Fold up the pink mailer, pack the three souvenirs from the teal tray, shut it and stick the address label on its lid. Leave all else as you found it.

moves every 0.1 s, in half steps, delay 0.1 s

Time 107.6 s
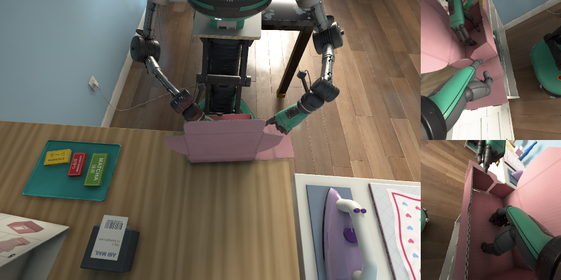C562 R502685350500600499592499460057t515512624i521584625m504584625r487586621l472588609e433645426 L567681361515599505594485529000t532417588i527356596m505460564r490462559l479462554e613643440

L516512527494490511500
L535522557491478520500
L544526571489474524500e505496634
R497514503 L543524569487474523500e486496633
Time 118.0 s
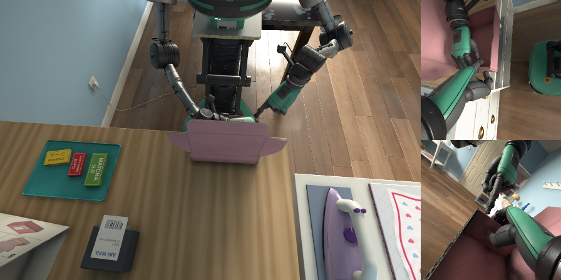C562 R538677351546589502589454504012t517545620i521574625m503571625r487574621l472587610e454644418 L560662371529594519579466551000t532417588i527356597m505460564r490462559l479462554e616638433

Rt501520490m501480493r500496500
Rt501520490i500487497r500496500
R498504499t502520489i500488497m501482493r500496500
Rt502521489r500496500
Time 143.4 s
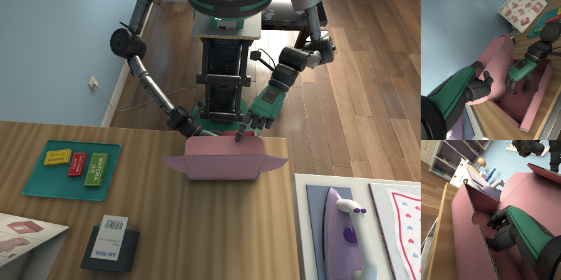C562 R512683331538590477577456454027t515526624i521568625m504569625r487570622l472571610e424631415 L530640338485596478555527579000t532417588i516362601m505460564r490463559l479462554e600644421

R499518504 Li511493495
L499498496502500501500i508491491
Rt499483502 Li503493493
Li501496496
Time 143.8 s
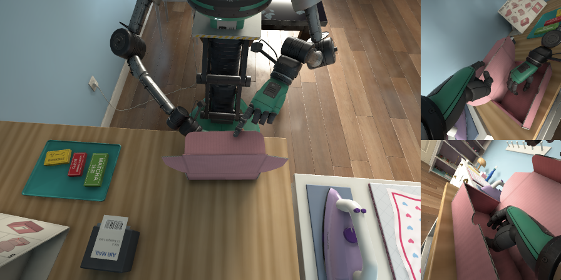C562 R512683331538590477577456454028t515526624i521568625m504569625r487570622l472571610e424631415 L530636338486597480555524580000t532417588i526360601m505460564r490463559l479462554e600642417

hold
Rt499484501 L503502499
L533506510506504496500i500500499
L570512523510508491500e542490530
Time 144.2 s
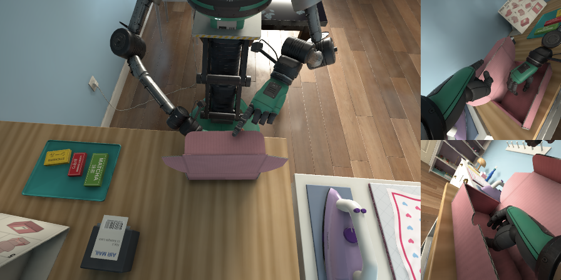C562 R512683331538590477577456454028t515526625i521568625m504569625r487570622l472571610e424631415 L531635338486597480555524580000t532417588i527356597m505460564r490463559l479462554e600642417

L594514529512510490500i500498498e555486541
L599516532514510490500i501495493e559482543
Rt499483501 L599518533515512488500e557478542
L595516532515512488500i500495493
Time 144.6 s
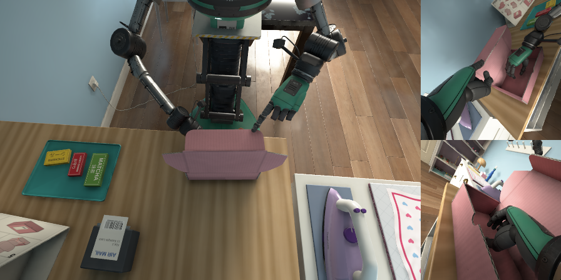C562 R512683332538590477577456454028t515526624i521568625m504569625r487570622l472571610e424631415 L551639346493599490563512577000t532417588i527355595m505460564r490463559l479462554e613638427

L590518522514510490500
L584522509512510491500i500499499
L566534475505508498500i500503504
L546546436496508505500i500504505
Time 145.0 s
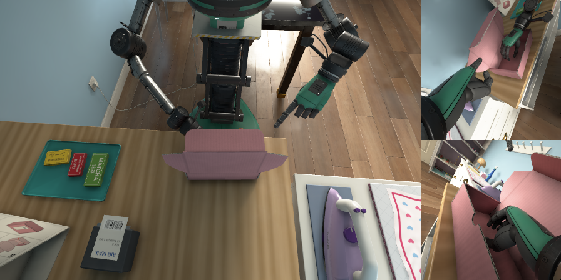C562 R512683331538590477577456454028t515525624i521568625m504569625r487570622l472571610e424631415 L570643350499600498569502572000t532417588i527352591m505460564r490463559l479462554e620634433

L533554414493506508500i500503504
L530554411490506509500i500502502
L529554413488506509500
Rt499484501 L529552413488506509500
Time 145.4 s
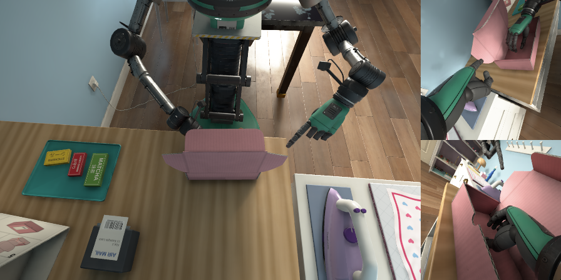C562 R512683331538590477577456454028t515525624i521568625m504569625r487570622l472571610e424631415 L577652335493600494572509569000t532417588i527356596m505460564r490463559l479462554e617635429

L501548420491504507500
L463542431
L440532455
L437520481498500499500
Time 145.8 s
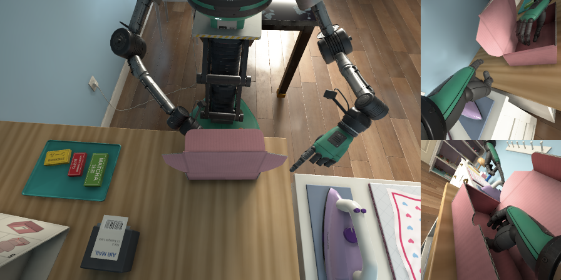C562 R512683331538590477577456454028t515525624i521568625m504569625r487570622l472571610e424631415 L577662318487599490574517566000t532417588i527357597m505460564r490463559l479462554e609636418

L450512510498496499500
L468506531498490499500
L481504540500484500500
L484504543500482500500e507524551
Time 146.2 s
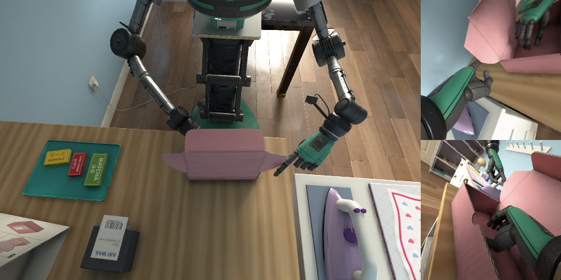C562 R512683331538590477577456454028t515525624i521568625m504569625r487570622l472571610e424631415 L567665319488599488571517568000t532417588i526356597m505460564r490463559l479462554e606639420

Rt500485502 L483504543500480500500i502500501
L480506544500478500500i503500501
L478506543500478500500i505501501
L476508542501478498500i506501501
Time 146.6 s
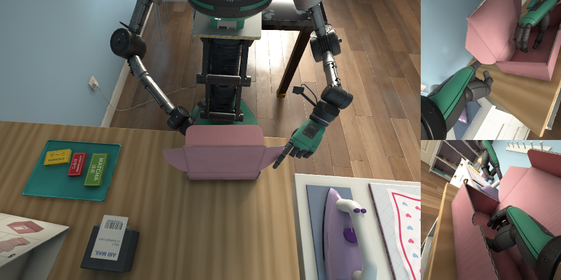C562 R512683331538590477577456454028t515526624i521568625m504569625r487570622l472571610e424631415 L564666329489598486558518580000t532417588i526356596m505460564r490463559l479462554e608645433

L473504539501476498500i506498497
L470500536501476498500i504497495
L467498533501476498500i500495493
L465494532501478498500i497495493
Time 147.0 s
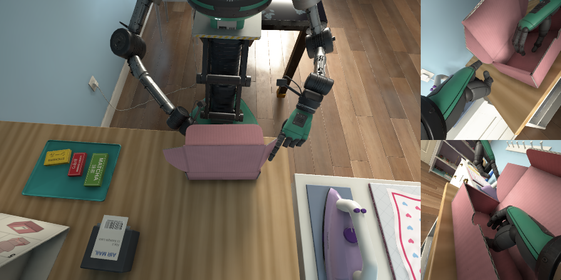C562 R512683331538590477577456454028t515526624i521568625m504569625r487570622l472571610e424631415 L558667338493598484542517589000t532417588i530354594m505460564r490463559l479462554e604649441

L463488525500484500500i495495492
L465480515500490500500i495496494
L467474503i498498496
L470468494500504500500i504498497
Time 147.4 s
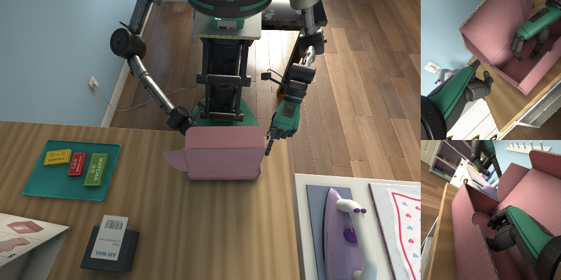C562 R512683331538590477577456454028t515526624i521568625m504569625r487570622l472571610e424631415 L551664342494599484532517593000t532417588i522350588m505460564r490463559l479462554e599652442

Rt500485501 L473474480500512500500i510500499
L475482470500516500500i514500499
L476492461500518500500i514503502
L478498456498520499500i513508508
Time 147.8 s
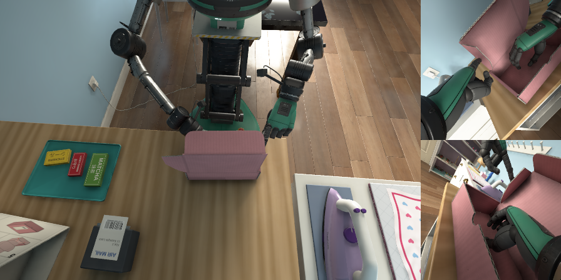C562 R512683331538590477577456454028t515525624i521568625m504569625r487570622l472571610e424631415 L547659339493599485537517591000t532417588i526352591m505460564r490463559l479462554e598651435

L483502453498518499500i507512512
L487504453500516500500i498510512
L489510454500514500500i488507508
L491514454500512500500i486500501
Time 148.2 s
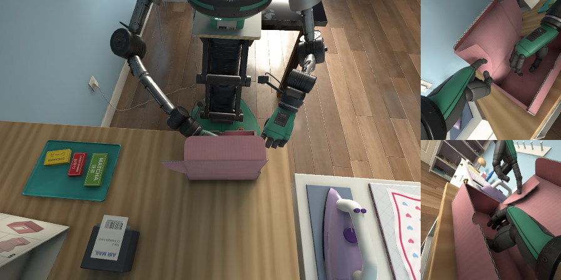C562 R512683331538590477577456454027t515526624i521568625m504569625r487570622l472571610e424631415 L543659330491598485548517586000t532417588i537363603m505460564r490463559l479462554e596648426

L495516456501508498500i487492492
Rt500485502 L498518459501504498500i487487485
L499512474i489487484
L500502494i495489484
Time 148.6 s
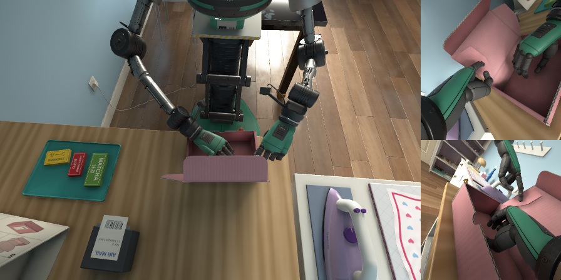C562 R512683331538590477577456454027t515526624i521568625m504569625r487570622l472571610e424631415 L541662321491598485555517582000t532417588i520357597m505460564r490463559l479462554e593646419

L501494520502496501500i505493489
R499518502 L506488543502492501500i514498497
L507488556502488501500i513506508
L510490561502486501500i513512515
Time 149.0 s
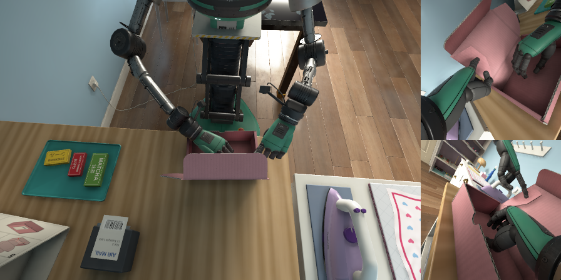C562 R512683331538590477577456454027t515526624i521568625m504569625r487570622l472571610e424631415 L542660326491598485552518584000t532417588i527349586m505460564r490463559l479462554e596648425

L516496561503482499500i509512514
L523502559503478499500i503510511e508516560
L536504547501476498500i492507508
R499520504 L547506534501476498500i486501502
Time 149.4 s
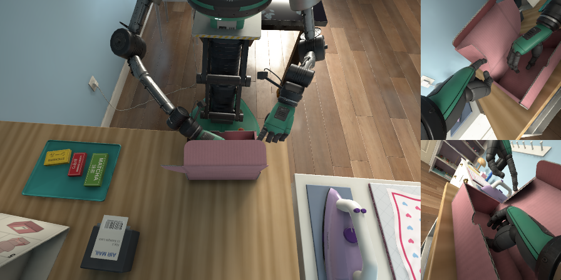C562 R512683331538590477577456454027t515526624i521568625m504569625r487570622l472571610e424631415 L545659338492598484542518589000t532417588i537362602m505460564r490463559l479462554e598650434

R499518504 L536504517503484499500i490494495
L515502505502494501500i498493492
Rt500485502 Li502495494
hold
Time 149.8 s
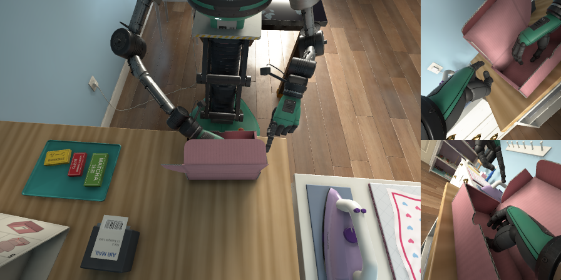C562 R512683331538590477577456454027t515526624i521568625m504569625r487570622l472571610e424631415 L552660343494598484531517593000t532417588i525359599m505460564r490463559l479462554e600651441

hold
Li500499499
L503500499503504497500
L511496500509514493500
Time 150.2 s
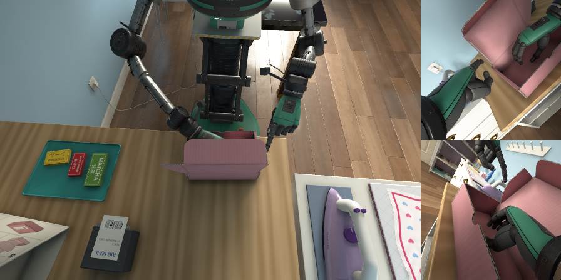C562 R512683331538590477577456454027t515526624i521568625m504569625r487570622l472571610e424631415 L552660343494599484532517593000t532417588i526357597m505460564r490463559l479462554e600651441

L516492502515524488500
L519488500517528487500
L518490502517528487500
L518490502517528487500
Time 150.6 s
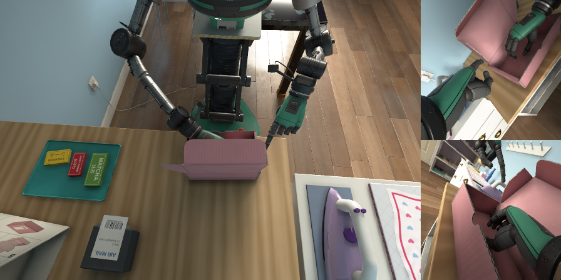C562 R512683331538590477577456454027t515526624i521568625m504569625r487570622l472571610e424631415 L556658344501600494548504587000t532417588i526357597m505460564r490463559l479462554e604647435

L518490504517528487500
L518488504517528487500
L518490504517528487500
L518490502517526487500
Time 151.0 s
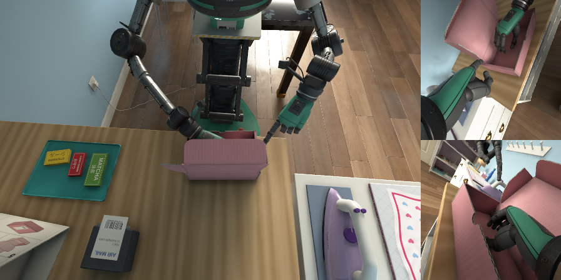C562 R512683331538590477577456454027t515526624i521568625m504569625r487570622l472571610e424631415 L560656346511599506565488575000t532417588i526357597m505460564r490463559l479462554e608642427

Rt500484502 L516490502517526487500
L516490502517528487500
L514494503516526486500
L508504503515522488500
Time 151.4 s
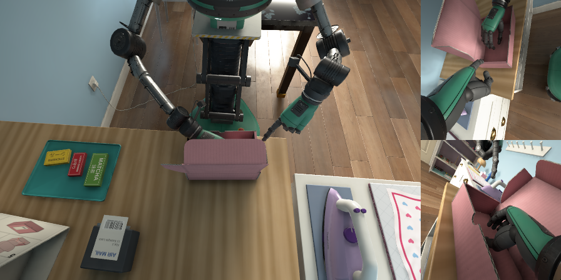C562 R512683331538590477577456454027t515526624i521568625m504569625r487570622l472571610e424631415 L564654347523596514577473558000t532417588i526357597m505460564r490463559l479462554e609637419

Rt499484501 L499518504511516493500
L487538502506508496500
L481548500
L488542498500500500500
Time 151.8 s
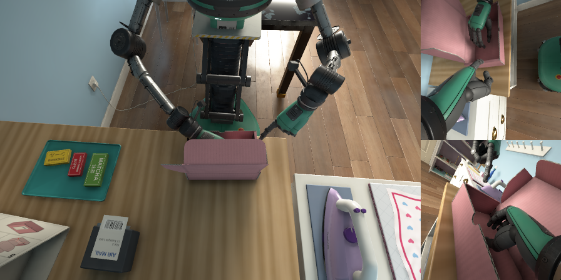C562 R512683331538590477577456454027t515526624i521568625m504569625r487570622l472571610e424631415 L563659348530594518580465548000t532417588i526357597m505460564r490463559l479462554e608635416

L496530499
L501522498
L501518498
L501518498i501500501
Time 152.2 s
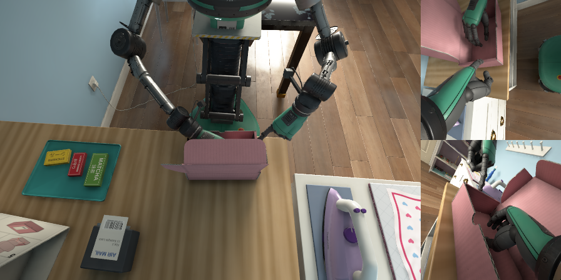C562 R512683331538590477577456454027t515526624i521568625m504569625r487570622l472571610e424631415 L562665348530594517581466548000t532417588i526356596m505460564r490463559l479462554e607637417

L501518498i501501502
Li501503504
Li500503503
Li500500499
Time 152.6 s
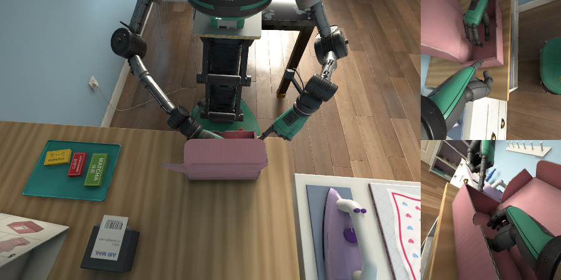C562 R512683332538590477577456454028t514526624i521568625m504569625r487570622l472571610e424631415 L562666348527595516581469549000t532417588i527355596m505460564r490463559l479462554e608638419

Rt501484502
Li500502501
Li499504504
Rt501484501 L496512499i499506507
L498518499i499505507
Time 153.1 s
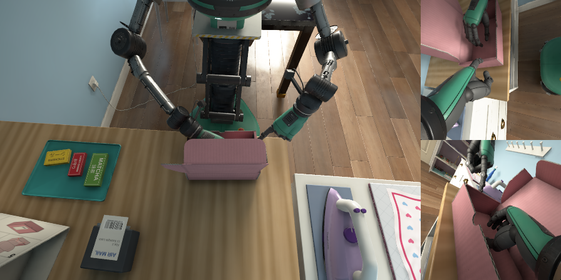C562 R512683332538590477577456454027t515526624i521568625m504569625r487570622l472571610e424631415 L562666348527595516581469549000t532417588i527356594m505460564r490463559l479462554e608638419

Rt501484501 L500522500i499505507
L500524500i499505507
R497520501t502484502
L498522499i500507508
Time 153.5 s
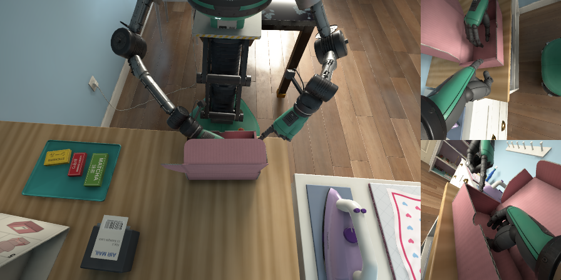C562 R512683332538590477577456454028t514526624i521568625m504569625r487570622l472571610e424631415 L562666348525596515582471549000t532417588i526355596m505460564r490463559l479462554e608638420

L498524499i501505506
L498524499i502501500
Rt503483501 L498524499i503497496
Li503495493
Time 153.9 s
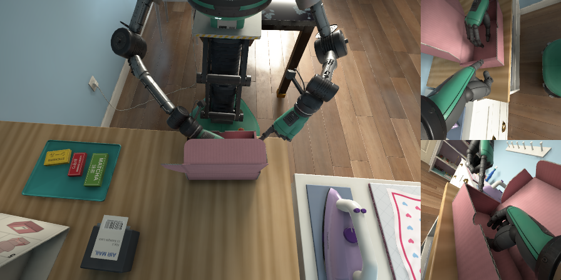C562 R512683332538590477577456454027t514526624i521568625m504569625r487570622l472571610e424631415 L562667348524596514582472550000t532417588i527356596m505460564r490463559l479462554e608638421

Li502495493
Li501496493
Li499499498
Li497503504
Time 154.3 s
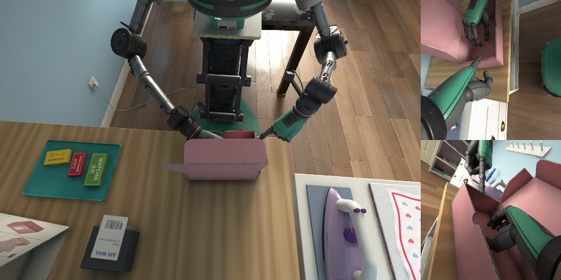C562 R512683331538590477577456454027t516526624i521568625m504569625r487570622l472571610e424631415 L562669348526595516582470549000t532417588i530348585m505460564r490463559l479462554e608639420

R501512504t501483502 L501492503502494494500i495505509
R501500504 L495462509500480500500i493508513
R499484504t500483502 L491434512497468503500i492511514
R497470503 L486418514494464504500i495509511
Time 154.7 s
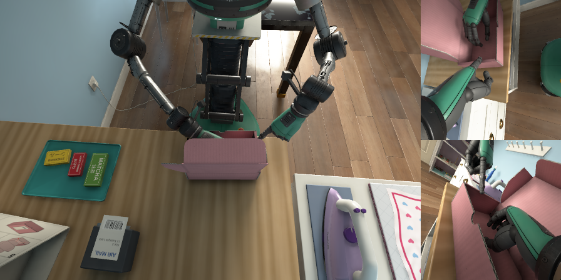C562 R512682331538590477577456454030t517523624i521568625m504569625r487570622l472571610e424631415 L561665349526595517579469553000t532417588i526352591m505460564r490463559l479462554e608639420

R497450508t499494500 L486430514496470505500i502499499
R494426521500498500500t499510500 L493462508499484504500i505494494
R484420533503498503500t499514499e449450505
R463434531506500506500t499512499e447448511 L500500500i503497496
